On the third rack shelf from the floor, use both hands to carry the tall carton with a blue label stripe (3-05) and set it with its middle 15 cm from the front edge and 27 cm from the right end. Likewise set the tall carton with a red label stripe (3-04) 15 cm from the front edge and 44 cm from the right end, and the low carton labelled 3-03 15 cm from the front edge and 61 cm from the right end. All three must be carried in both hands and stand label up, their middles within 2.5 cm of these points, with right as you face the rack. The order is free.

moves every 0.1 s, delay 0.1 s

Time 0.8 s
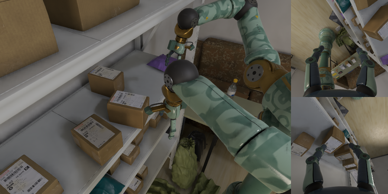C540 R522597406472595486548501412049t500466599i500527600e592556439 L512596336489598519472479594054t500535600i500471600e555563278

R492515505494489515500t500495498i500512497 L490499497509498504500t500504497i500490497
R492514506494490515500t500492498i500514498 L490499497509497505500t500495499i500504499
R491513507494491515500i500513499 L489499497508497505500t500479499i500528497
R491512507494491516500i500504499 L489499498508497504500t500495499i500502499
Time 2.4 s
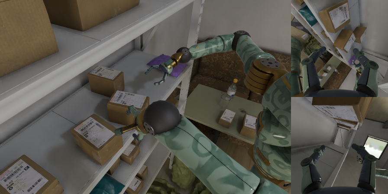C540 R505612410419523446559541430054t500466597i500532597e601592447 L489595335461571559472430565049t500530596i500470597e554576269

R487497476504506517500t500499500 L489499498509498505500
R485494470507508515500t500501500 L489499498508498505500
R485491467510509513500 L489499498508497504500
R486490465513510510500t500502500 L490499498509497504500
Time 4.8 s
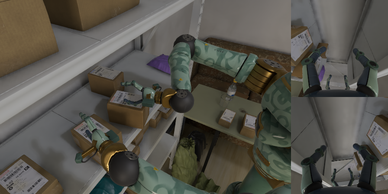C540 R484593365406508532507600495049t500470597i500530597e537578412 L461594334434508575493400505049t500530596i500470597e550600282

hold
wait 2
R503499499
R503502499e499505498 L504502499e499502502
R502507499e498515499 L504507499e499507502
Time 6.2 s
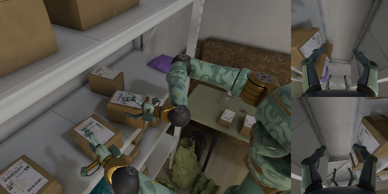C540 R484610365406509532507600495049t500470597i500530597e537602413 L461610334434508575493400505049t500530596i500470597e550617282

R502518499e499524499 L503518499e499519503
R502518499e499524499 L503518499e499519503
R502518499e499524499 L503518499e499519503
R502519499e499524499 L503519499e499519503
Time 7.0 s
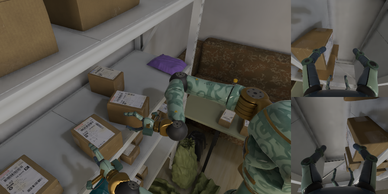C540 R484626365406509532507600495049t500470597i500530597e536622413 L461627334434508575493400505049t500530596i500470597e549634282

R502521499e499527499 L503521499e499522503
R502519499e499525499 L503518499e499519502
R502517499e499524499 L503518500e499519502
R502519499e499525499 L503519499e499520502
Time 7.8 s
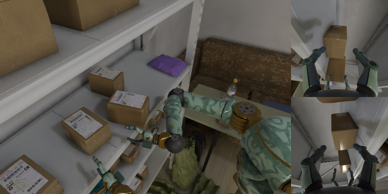C540 R484643365406509532507600495049t500470597i500530597e536643413 L461644334434508575493400505049t500530596i500470597e549651281

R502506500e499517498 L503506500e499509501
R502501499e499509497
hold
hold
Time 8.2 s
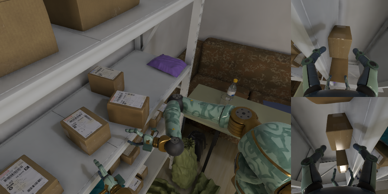C540 R484645365406509532507600495049t500470597i500530597e536648413 L461646334434508575493400505049t500530596i500470597e549653281

hold
L503499499
R498491497t500491500i500509500 L504499498
R490473491 L505499496500499500500
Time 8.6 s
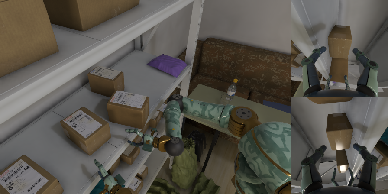C540 R484644365406509532507600495052t500468597i500531597e536647412 L461646334434508575493400505049t500530596i500470597e549653280

R485463489497501501500t500490500i500510500 L506499494500498500500
R484468492492504502500 L507499493500498500500
R486477496487507503500t500494500i500506500 L507498494500498500500
R488484498485508504500 L507499495500498500500
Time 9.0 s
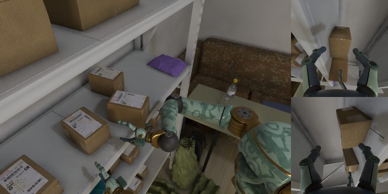C540 R476632362407510536504599484072t500458597i500541597e532642405 L463646331432509573493400505049t500530596i500470597e550653276

R490488500485508504500t500494500i500506500 L507499495
R490489501485509504500 L507499495500498500500
R489490501484509504500t500495500i500505500 L506499495
R489491501484508504500 L506499495500498500500
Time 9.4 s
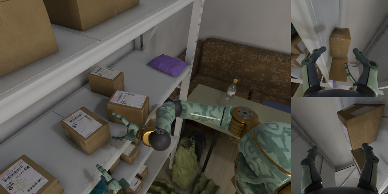C540 R471627362412514545495592461083t500452597i500548597e530642399 L464646329430509571493400505049t500530596i500470597e552653272

R489492502484508503500 L507498495501498500500
R489492503484508503500 L507498495500498500500
R488493503484508504500 L507498494500498500500
R488494504485508504500 L507499495500498500500
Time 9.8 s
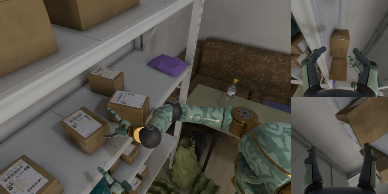C540 R465624363417521551485580442083t500450597i500550597e528641393 L466646327428509569492400504049t500530596i500470597e553652268

R488495504485508504500 L506499495500498500500
R488495505484509504500 L506499495500498500500
R488496505484509503500 L507498495500498500500
R488497505484508503500 L507498495500498500500
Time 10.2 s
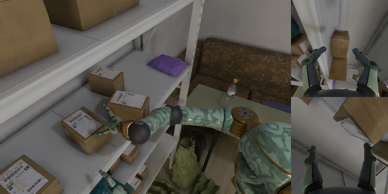C540 R459623366422529556472563428083t500450597i500550597e527639387 L468646324426509567492400504049t500530596i500470597e555649264

R488498506484508504500 L507499496500498500500
R488499506485508504500 L507499496501498500500
R488500506485508504500 L507499496500498500500
R488501506484508504500 L507498496500498500500e502499496
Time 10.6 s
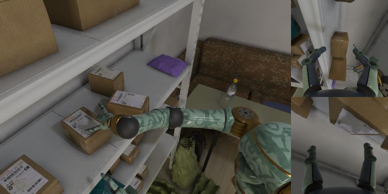C540 R453623368427538557460544419083t500450597i500550597e527636381 L469646322424508565492400503049t500530596i500470597e556646261

R489503506484508503500 L507498496500498500500
R489505506484508503500 L507499496500498500500
R490506506484508504500 L507499496500498500500
R492508506485508504500 L508499497500498500500
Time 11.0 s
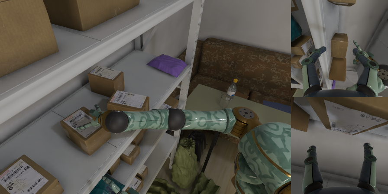C540 R448625370432548555448521417083t500450597i500550597e527632374 L471646319422508563492400503049t500530596i500470597e558646259

R494510505485508504500 L508499497500498500500
R497513504484509503500 L507499497500498500500
R500511503487507503500 L506499497500498500500
R502505501
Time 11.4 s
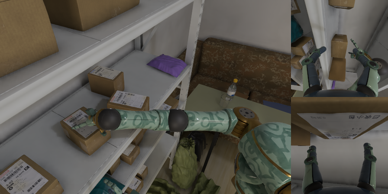C540 R445630372436556552438501422083t500450597i500550597e528629370 L472646317421509560491400503049t500530596i500470597e560649257

R503502501498501500500
hold
hold
hold
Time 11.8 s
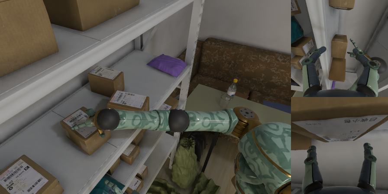C540 R444630372436557551437500422083t500450597i500550597e529628369 L472646317420509560491400503049t500530596i500470597e560649257

hold
hold
L504499502
L505499503
L505499503
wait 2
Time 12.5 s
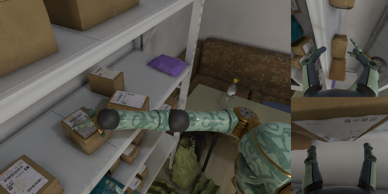C540 R444630372436557551437500422083t500450597i500550597e529628369 L473645318420509560491400503049t500530596i500470597e560650257

hold
Rt500499499i500501499
Rt500493496i500508496
Rt500484490i500516490
Rt500480485i500521485
Rt500484486i500517486
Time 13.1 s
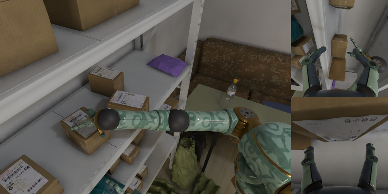C540 R444630372436557551437500422083t500439591i500559592e529628369 L473645318420509560491400503049t500530596i500470597e560650257

hold
hold
hold
hold
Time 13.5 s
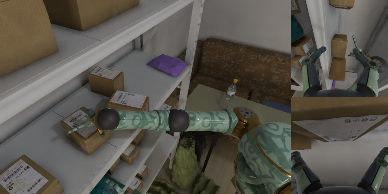C540 R444630372436557551437500422083t500429581i500572580e529628369 L473645318420509560491400503049t500530596i500470597e560650257

R505509502t500499499i500500501
R505517503
R504517503
R504512501
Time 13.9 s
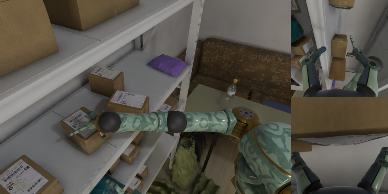C540 R445636372436557551437500422083t500428580i500570583e527634373 L473645318420509560491400503049t500530596i500470597e560650257

R504509500
R503508500
R503504501
hold
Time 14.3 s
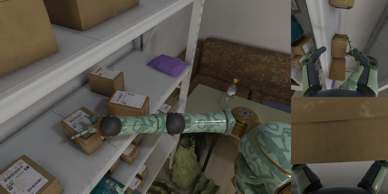C540 R445639372436557551437500422083t500428580i500570583e527637374 L473645318420509560491400503049t500530596i500470597e560650257

Ri500502498
R503500501t500505504i500501500
R503500501500499501500
Ri500500499
R503500501500500500500t500503503i500501499
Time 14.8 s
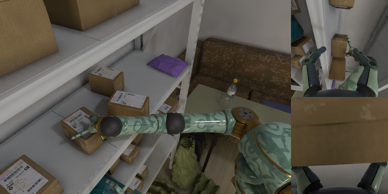C540 R445639372435557551438500422083t500432584i500571582e527638375 L473645318420508560491400503049t500530596i500470597e560650257

Rt500504503
L502499501
Ri500501499
Rt500504503
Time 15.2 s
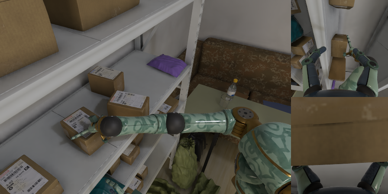C540 R445639372436557551437500422083t500434585i500573580e527638375 L473645318420508560491400503049t500530596i500470597e560650257

Rt500504504i500493507
hold
hold
R503501496500498500500
R504501490500495500500t500505504i500495505
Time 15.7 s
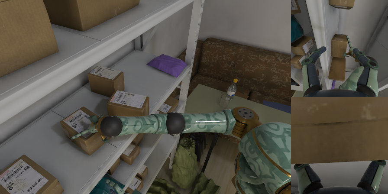C540 R446639371435557551438500421083t500434585i500569584e527638375 L473645318420508560491400503049t500530596i500470597e560650257

R507501483500492500500t500506504i500494505
R509501476500489500500t500508505i500493506
R510502470500487500500t500506504i500496504
R511502466500485500500t500504503i500498502
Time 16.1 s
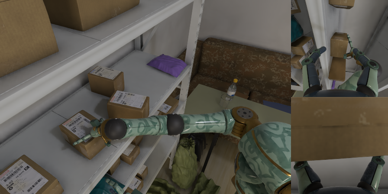C540 R448639363429557541450500413083t500435586i500567586e527642376 L473645318420509560491400503049t500530596i500470597e560650257

R512502465500484500500e500507499
R511502466500485500500
R509502471501487500500
R508502476501490500500
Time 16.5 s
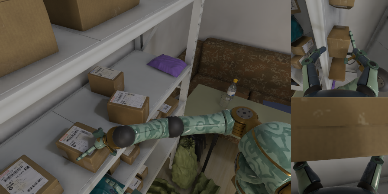C540 R451639349422557525469500405083t500434585i500567586e527644375 L473645318420509560491400503049t500530596i500470597e560650257

R505502486500494501500i500499501
R503502494i500498502
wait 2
Rt500504503i500498501
Rt500499500i500501499
Rt500495497i500504496
Rt500495496i500505495
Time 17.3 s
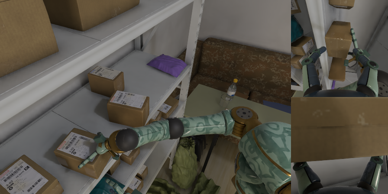C540 R452639346420557521474499403083t500432584i500567586e527645375 L473645318420509560491400503049t500530596i500470597e560650257

Rt500496497i500505495
Rt500498498i500504496
R502495499500500500500
R502484499i500500499
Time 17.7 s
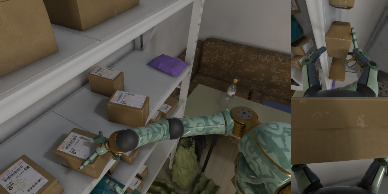C540 R452639346421557521475500403083t500427580i500572580e527645375 L473645318420509560491400503049t500530596i500470597e560650257

R506480505504498501500 L503498501502502502500t500502500i500498500
R513485515510495502500t500501501 L503495504505505505500e498477499
R517489523515493503500t500503503i500498502 L502493503507505507500t500502500i500498500e497462500
R517489525517492503500t500511510i500484512 L501491500507503507500e497468502
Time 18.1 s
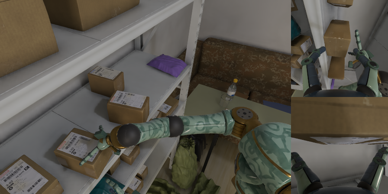C540 R455632349419554522479509403083t500428580i500570583e527644381 L473644318423502564496400498052t500532596i500469597e560642256

R517487524517492503500t500505504i500498501 L503491500508502507500t500501500i500498500e499487502
R517487523517492503500 L503492501508501507500t500501500e498503503
R517486522517492503500t500499499 L503492501508499507500t500502500i500498500e496511504
R517486522517492503500t500502501 L502492502509498507500e498517504
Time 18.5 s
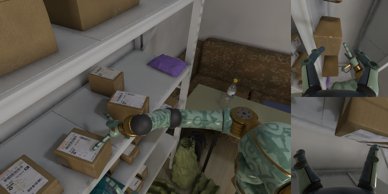C540 R462627360414544525490533406083t500434585i500564589e528645393 L473640318425487565506401487055t500533596i500467597e559641257

R518486522516491503500t500504503i500497501 L504492505508498507500e497516505
R518486522516491503500i500501499 L506492512507500506500i500499500
R517486522517492503500t500505504i500509492 L508492519507502505500t500501500i500499500
R517486522517492503500t500504504 L509492522507503505500
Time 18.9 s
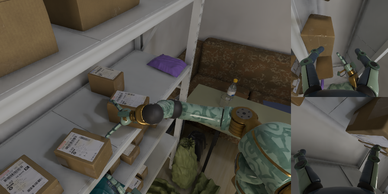C540 R468621369409534523500555416083t500437587i500562590e532643406 L474637321426472562515404475057t500534596i500466597e558647259

R517487522517492503500t500505503 L510494523506502504500t500502500i500498500
R517487522516492503500t500503502i500504496 L511494523505501503500t500501500
R518487523516492503500t500512506i500489509 L512495524504500501500t500501500
R518487522517492503500t500505503i500498502 L512496524504500500500
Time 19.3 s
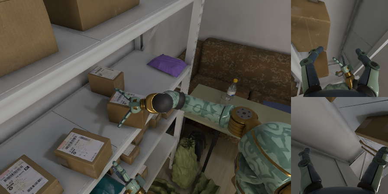C540 R475616378405525519506574433083t500442591i500571582e539642418 L477634331429464561519408467060t500536596i500465597e556651264

R518488522517492503500t500504503i500491506 L513497525503499499500t500501500i500499500
R518489522517492503500t500501501i500494503 L513498526501498497500
R519491523517492503500t500502501i500492504 L514500526499498496500t500502500i500498500
R519491523517492503500t500503501i500490506 L514502527498498496500
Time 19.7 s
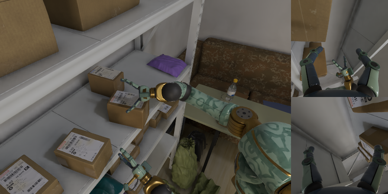C540 R482611388402517513509589455083t500448595i500561590e550640430 L482634342427464558517408465062t500537596i500464597e553649268

R519493523516492503500i500489507 L515503527496497495500
R519495523516491503500i500490506 L516503528495497493500
R519497523517491503500t500507500i500489503 L517504528493498493500t500501500i500498500
R520500524517492503500t500509502i500489504 L517506528492499493500e493476518
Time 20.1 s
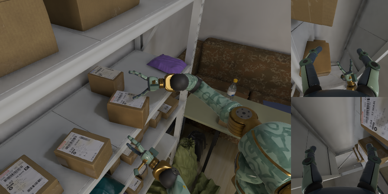C540 R490609399401511504510597479083t500451596i500550596e566638441 L488636354422474557510405471064t500538596i500463597e550641274

R522509526514494502500t500518504i500470504 L517507527491499493500t500502500
R524520529508496501500t500499500i500496500e563489514 L517507526490499493500t500501500
R522532527504498501500t500498499i500502498e559492507 L517506524490499493500
R517543520t500495497i500508496e546498502 L517506523490500494500
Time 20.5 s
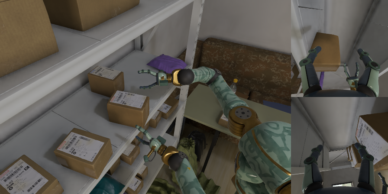C540 R499615411400508498508600497060t500461599i500533600e592634447 L494639366420490559501401485067t500539596i500461597e548631283

R511550511t500501499i500504498e529504500 L516507521489500495500
R505552504t500513501i500481500e513510500 L515507520489501495500
R503540500t500501500i500501500e506510501 L512505515492501496500
R502520499t500499499i500503499e500506500 L507502507496500498500
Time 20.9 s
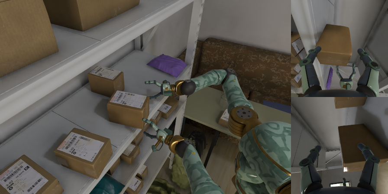C540 R502636415400508497508600497056t500465598i500532598e600637447 L501643376420506560493400501067t500539596i500461597e548623291

R502504499e499502500
Re499500500
hold
L502499499
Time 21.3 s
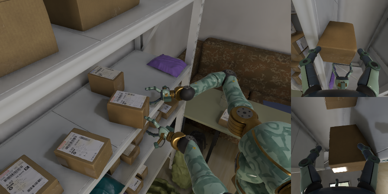C540 R502639415400508497508600497068t500461596i500539597e601637447 L501643377420508559492400503067t500539596i500461597e548623291

hold
R502498500
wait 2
R501499499
hold
L500499500
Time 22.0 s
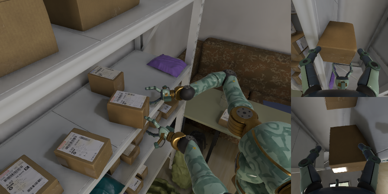C540 R502639415400508497508600497068t500461596i500539597e601637447 L501643377420508559492400502067t500539596i500461597e548623291

R498503497 L493500503
R494507495 L485501507
R492509495 L480502509
R492508495 L480501510500501500500
